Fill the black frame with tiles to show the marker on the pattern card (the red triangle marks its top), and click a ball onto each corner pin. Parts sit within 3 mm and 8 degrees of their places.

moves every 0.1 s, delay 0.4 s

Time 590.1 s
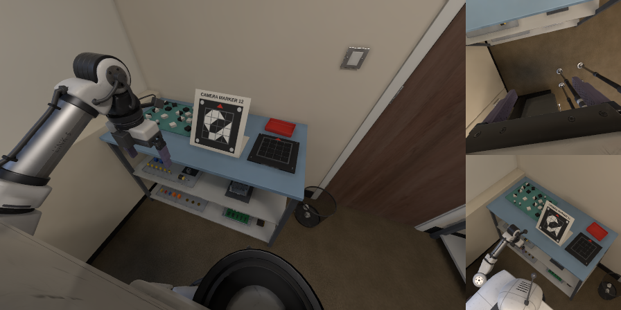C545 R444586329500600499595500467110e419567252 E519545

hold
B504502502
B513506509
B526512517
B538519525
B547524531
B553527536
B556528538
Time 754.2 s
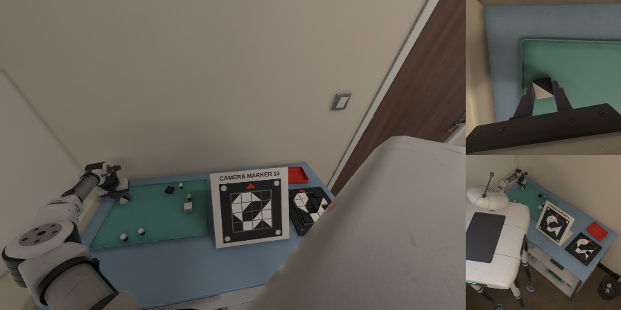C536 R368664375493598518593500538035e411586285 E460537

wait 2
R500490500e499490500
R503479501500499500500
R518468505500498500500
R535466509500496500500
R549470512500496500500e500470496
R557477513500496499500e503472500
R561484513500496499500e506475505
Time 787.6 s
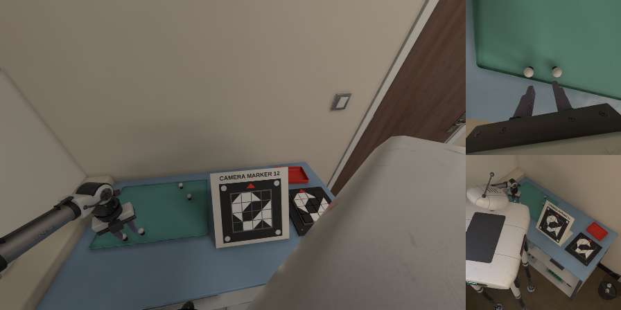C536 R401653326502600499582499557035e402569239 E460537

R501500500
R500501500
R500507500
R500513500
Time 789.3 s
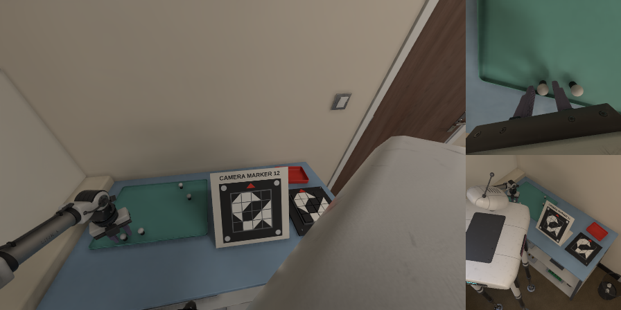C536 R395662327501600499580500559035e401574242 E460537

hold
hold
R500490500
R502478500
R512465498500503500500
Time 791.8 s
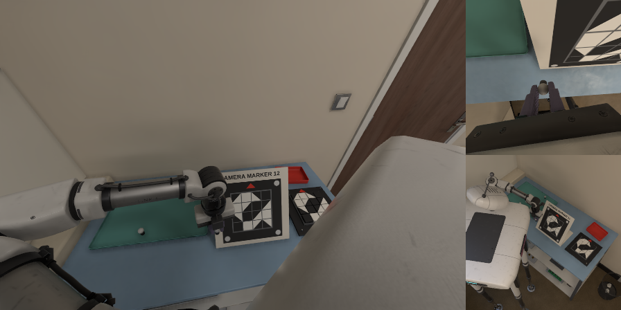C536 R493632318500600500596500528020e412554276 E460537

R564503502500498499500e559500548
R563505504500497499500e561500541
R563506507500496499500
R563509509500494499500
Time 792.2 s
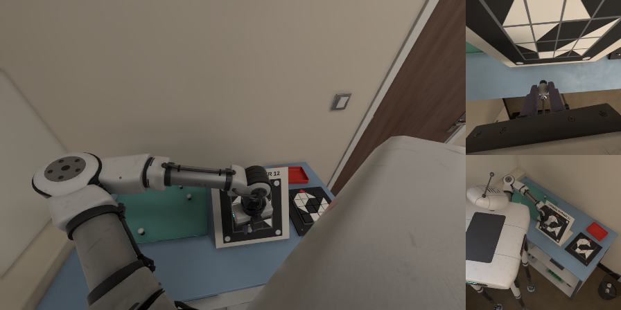C536 R520632317499600499596501528020e430556304 E460537

R561513512500492499500
R557517517500490499500e558513519
R552522521500487500500e553514514
R540529524501486500500e541518510
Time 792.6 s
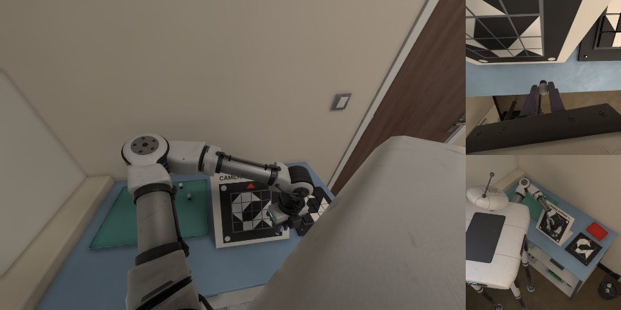C536 R550635320499600499594501534020e462557325 E460537

R527535524501486499500e528523507
R513530519501489499500e514518504
R504521513501493499500e505511502
R499510507
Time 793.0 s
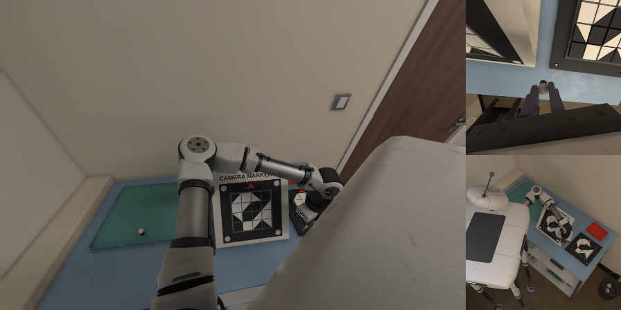C536 R570642326498600498588502548020e480562331 E460537

R499504503500499500500
R499501501
hold
hold
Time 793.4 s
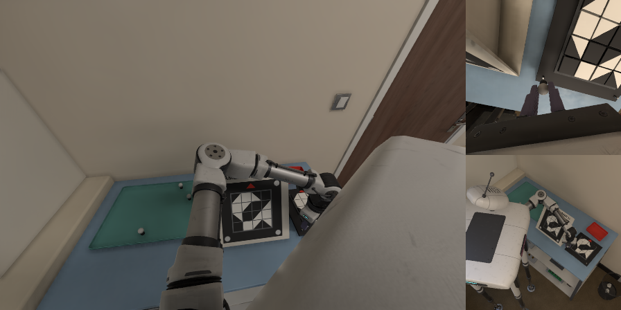C536 R576653333500600499581501559020e489569333 E460537

R499505500
R499510500
R499511500
R500509501
R500507500
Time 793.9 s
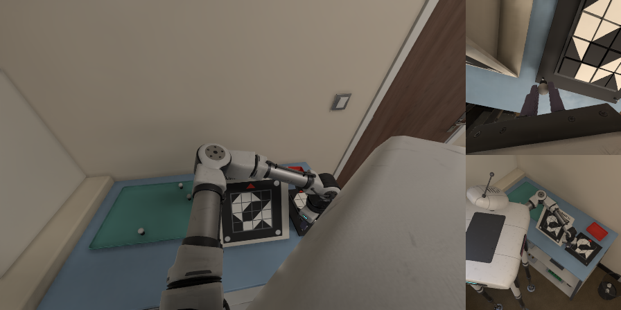C536 R576654333499600499581501559020e489569333 E460537

R500505500
R500503500
hold
hold
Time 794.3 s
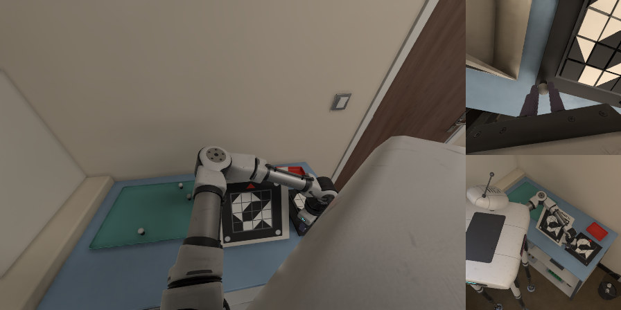C536 R575658333499600499580501559020e489572333 E460537

hold
R500503500
R500506500
R500507500
R500506500
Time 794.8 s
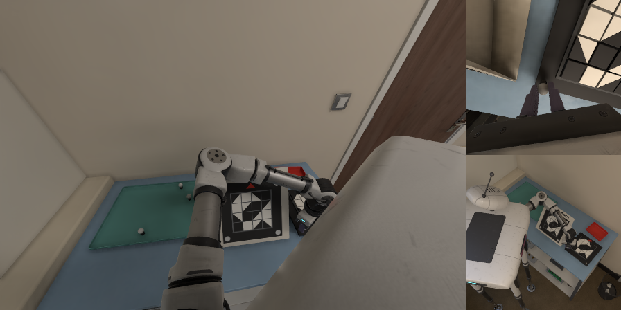C536 R575659333499600499580501559020e489573333 E460537

hold
hold
R500502500
R500499500
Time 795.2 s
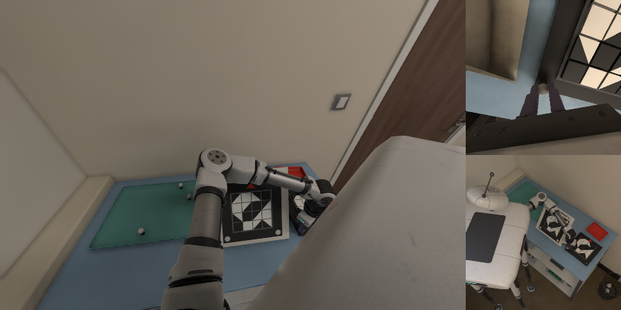C536 R576661333499600499580501559020e490574333 E460537

R500498500
hold
hold
R500498500500500500515
hold
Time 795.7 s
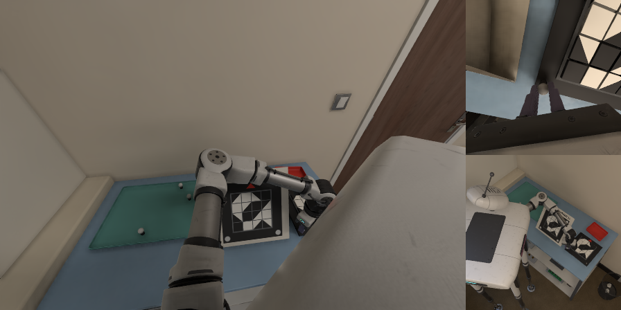C536 R575661333499600499581501559020e489574333 E460537

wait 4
R500495500e500492499
R499485499500499500500
R493472497500495500500
R481462493500489500500
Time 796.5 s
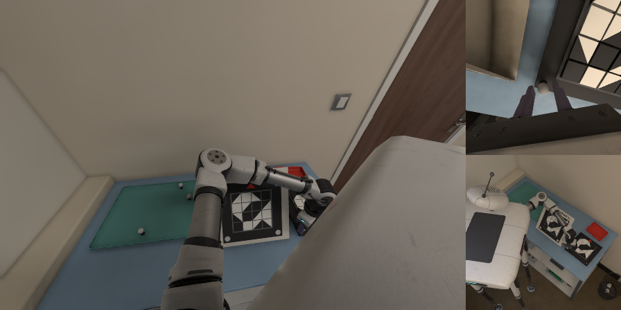C536 R575660333499600499580501559035e489574333 E460537

R467458490500484500500e465470491
R458461488500482500500e457469487
R453466488500481501500e454470483
R449469489500481502500e453474479
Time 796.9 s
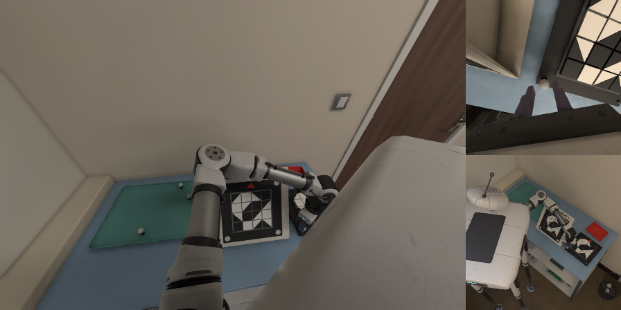C536 R573651332499600499577501563035e485566332 E460537

R447471490501481504500e451489480
R444474490502482505500
R442479492502483505500e453491473
R440482493502484507500e453499473
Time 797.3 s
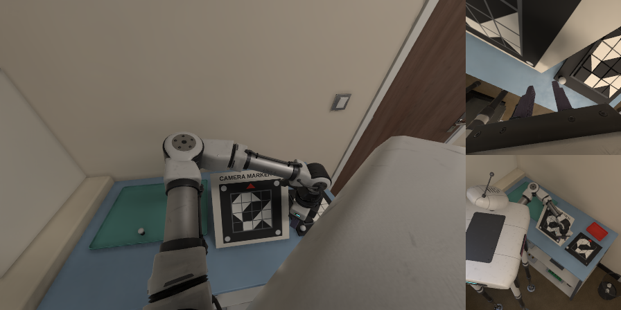C536 R558637328500600500561500579035e471557328 E460537

R438487494502485508500
R435492496502487509500
R434497498502491510500
R434501500501494510500
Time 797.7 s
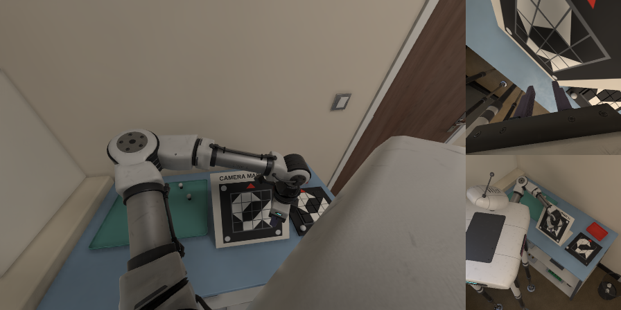C536 R532625324493600503536500593035e445552314 E460537

R433506501501496511500
R433511503502499511500e467514464
R435514504502503511500e469517465
R436517505502505510500e474511462
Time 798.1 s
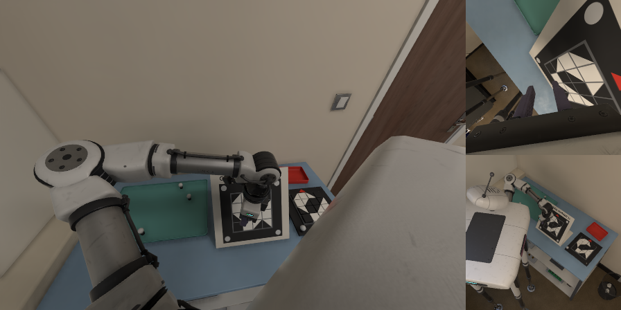C536 R509622323482598504521500598035e432550303 E460537

R437518506502508510500e478503459
R438520507502511510500e480503458
R439520507503513509500e483504456
R440521508503514508500e485504455
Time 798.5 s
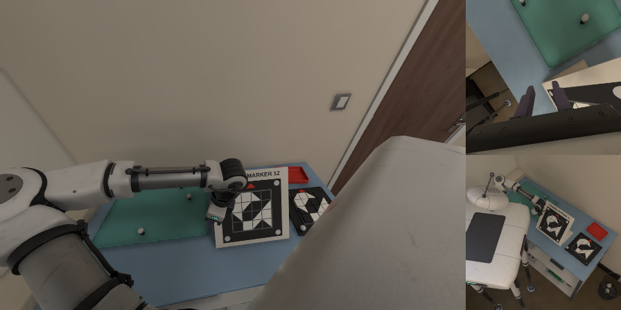C536 R478627324466594507521500598035e415554283 E460537

R441521508503516508500e488503454
R442521508504518507500e491504451
R444520508504520506500e493505449
R444519508503521505500e496505451
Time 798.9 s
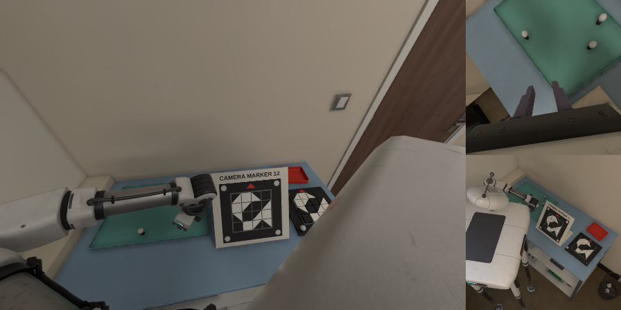C536 R453635327457589516535500594035e408555264 E460537

R447520507503521504500e498507455
R451522506503520503500e499509460
R461521505503518502500e500509470
R473516504502513501500
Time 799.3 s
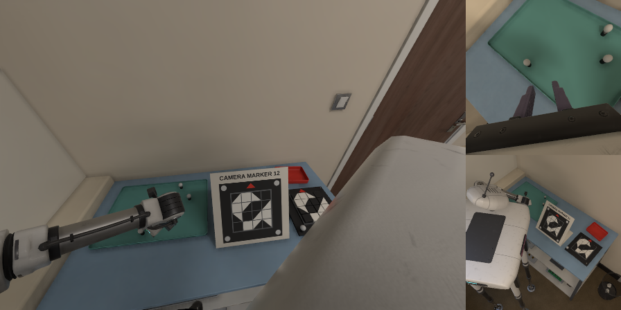C536 R432642330455584530555500583035e405556249 E460537

R485509502501507501500
hold
hold
hold
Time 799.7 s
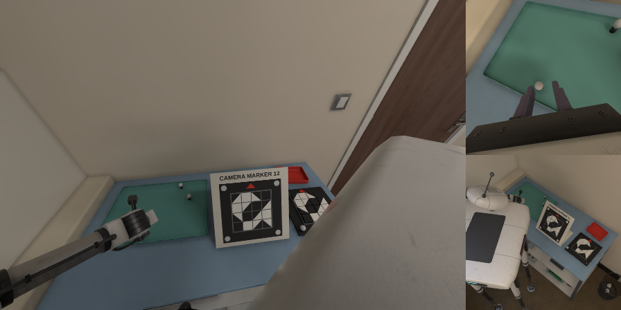C536 R413651333462581545576499565035e405560233 E460537

R500508500
R500515500
R500518500
R500516500
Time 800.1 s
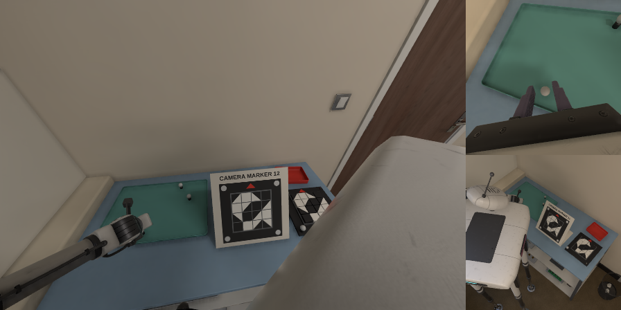C536 R409654334465580548580500560035e405561231 E460537

R500512500
R500508500
R500504500
hold
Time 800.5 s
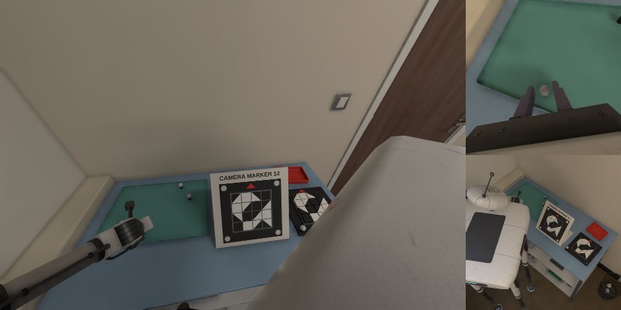C536 R409659334465580548580499560035e403567232 E460537

R500500500
R500500500500501500465
Re501496503
hold
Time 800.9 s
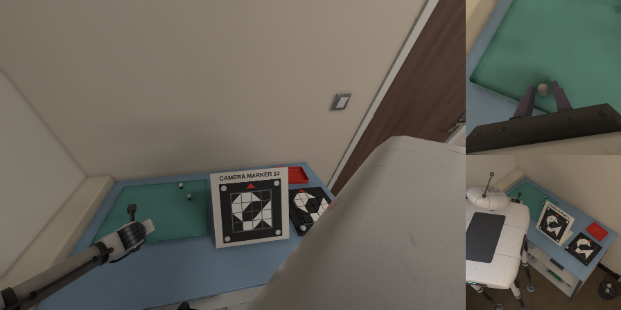C536 R409662334464580548580499560035e403569232 E460537

hold
hold
hold
hold
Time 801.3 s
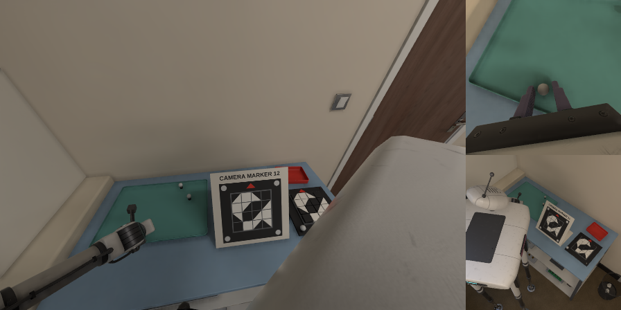C536 R409662334465580548580500559027e403569232 E460537

hold
R500490500
R499478503
R497468518
R495464535500501500500e504472526
R501466548e501487535
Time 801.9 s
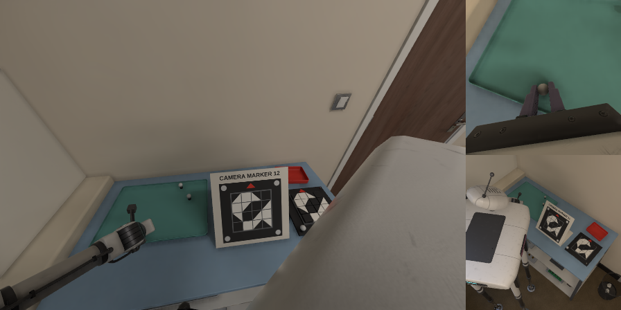C536 R409661334465580548580499559020e403567232 E460537

R510470554500501500500e499500540
R518476555e501503548
R523479555e506498554
R529481554e509498554
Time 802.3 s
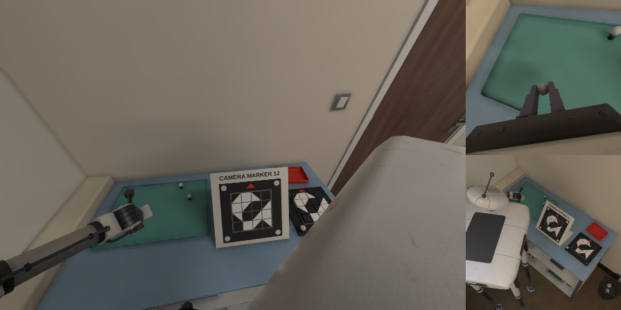C536 R407649343465580548581500559020e404559237 E460537

R533482552500499500500e513498554
R536483548500498500500e516500553
R540482546501497500500e520498551
R544482542501497500500e524497550
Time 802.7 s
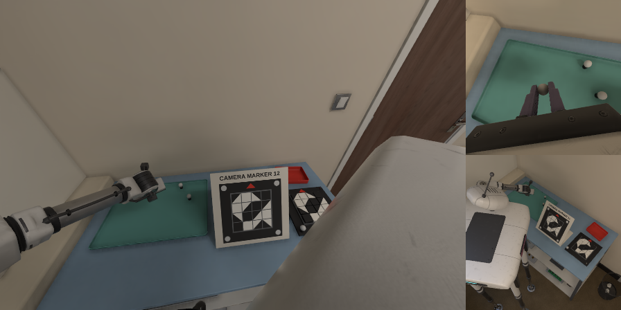C536 R416639367465581548581500558020e405558256 E460537

R548482538500496500500e527497548
R550483533500496500500e530497546
R553484529500496500500e533496543
R555485525500495500500e536497541
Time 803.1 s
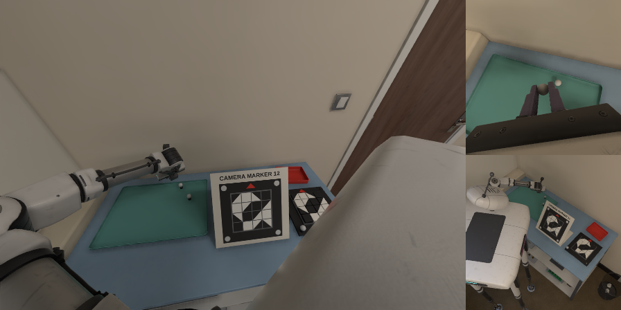C536 R434631389464581547579500561020e415557284 E460537

R557485522500495501500e538499539
R559487517501495501500e540499536
R560489514501494500500e543500534
R561491510500493500500e545501531
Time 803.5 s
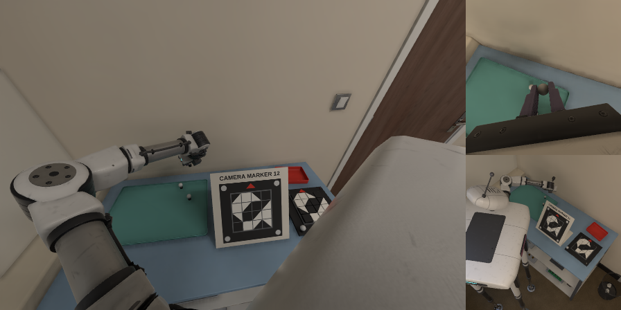C536 R453625400461581544575500566020e425556298 E460537

R562493507500494500500e547502529
R562497503500494500500e547504525
R562499500500493500500e549506522
R562502496500493500500e551507520
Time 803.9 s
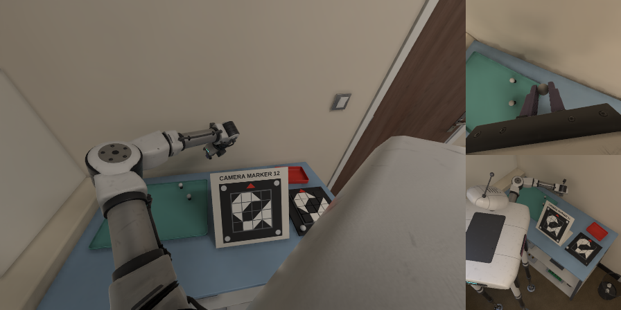C536 R478619407457580541569501572020e442556314 E460537

R562504494500493500500e553508517
R561508491500493500500e553509513
R561511488500494500500e553509509
R559515486501494500500e554511507
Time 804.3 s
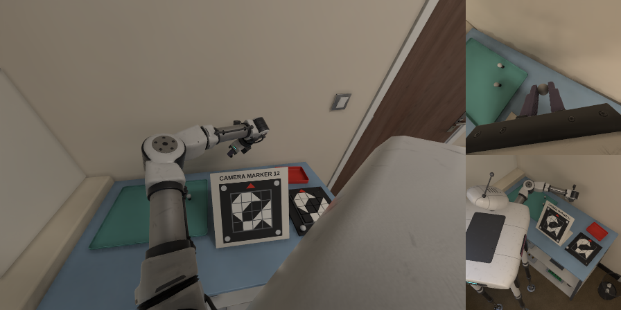C536 R507618407452580536561501579020e468559327 E460537

R557518484501493500500e552516504
R555524481500493500500e550521501
R552529480500494500500e548523498
R547536479500495500500e545526496
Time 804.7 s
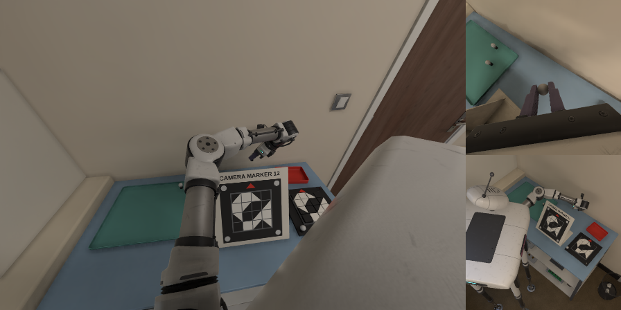C536 R530622403449580532554501584020e485561331 E460537

R543540479500496499500e540526494
R536543479500496499500
R529541481500497500500
R520532486
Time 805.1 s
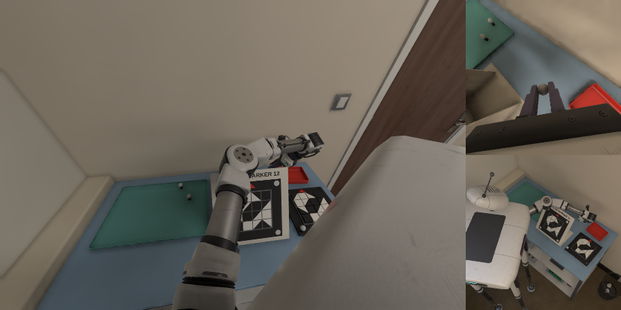C536 R552633395445579527545501589020e507570331 E460537

R512521491500499500500
R505510496
R502503498
hold
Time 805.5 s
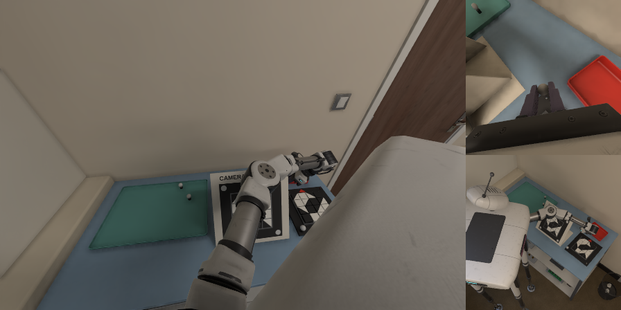C536 R567650387444579524541501591020e522581328 E460537

R500500500
R500501501
R500505500
R500509500
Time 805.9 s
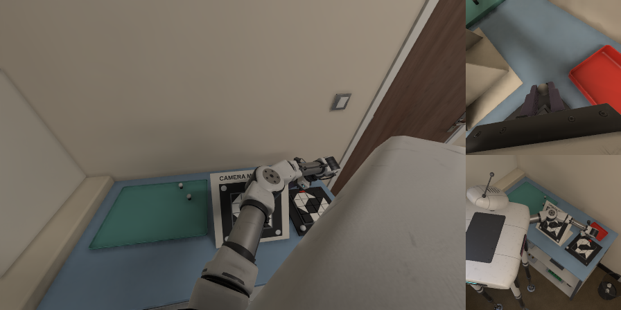C536 R569654385444579524540501592020e525585327 E460537

R500511500
R500509500
R500506500
R500505500
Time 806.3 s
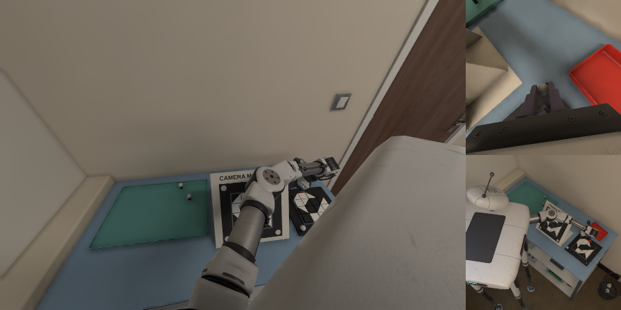C536 R569656385444579524540501592020e526586327 E460537

hold
hold
hold
R500503500
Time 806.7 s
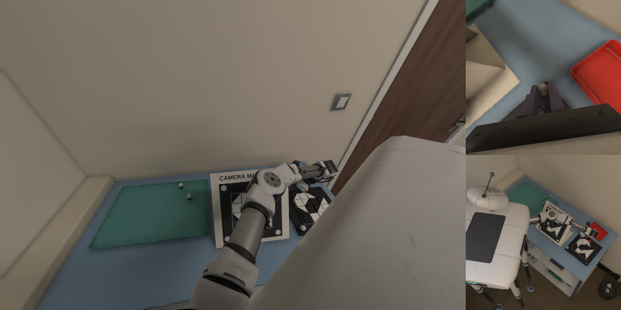C536 R569659385444579524540501592020e526588327 E460537

R500506500
R501507500
R500506501
hold
hold
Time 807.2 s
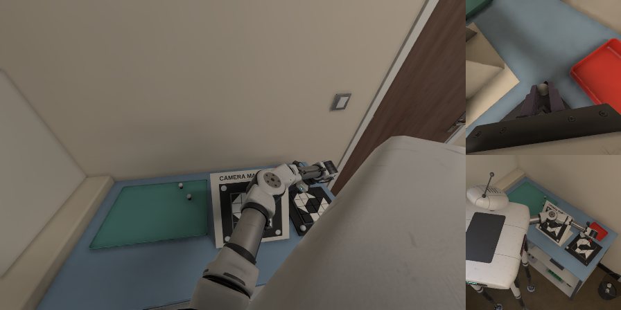C536 R569660385444579523540501592020e527589326 E460537

R500502500
R500499500e500495501
R500499500500500500500
hold
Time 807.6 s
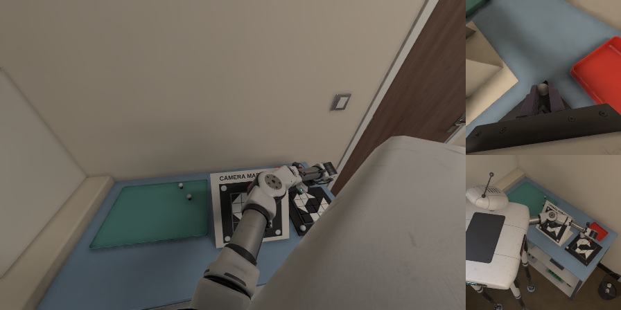C536 R569661385444579524540501592020e527590326 E460537

hold
R500498500500500500515
hold
hold
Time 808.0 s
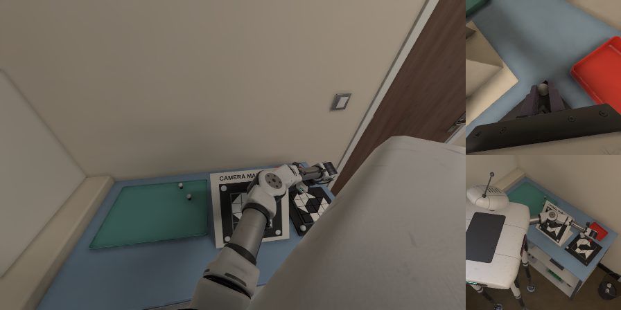C536 R569661385444579524540501592020e527589326 E460537

hold
hold
hold
R500495501
R500484501
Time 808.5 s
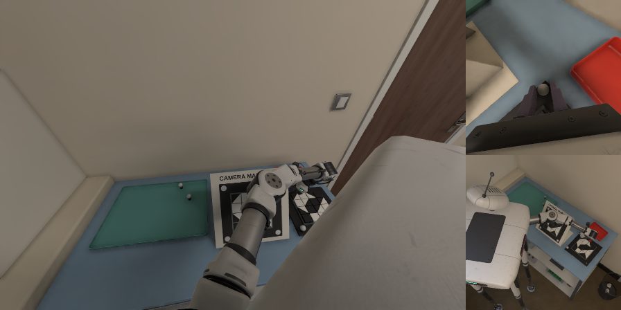C536 R569660385444579524540501592035e527588326 E460537

R496470506
R489457516500501500500
R476454524499503499500e478472508
R463460529499504498500e465471510
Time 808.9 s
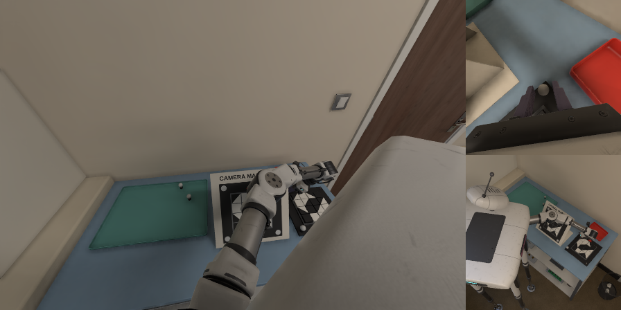C536 R569657385444579524540501592035e526587327 E460537

R451470530499506498500e452476511
R445480527499507498500e444481509
R441490523499508498500e440484506
R439497518498508497500e439488503
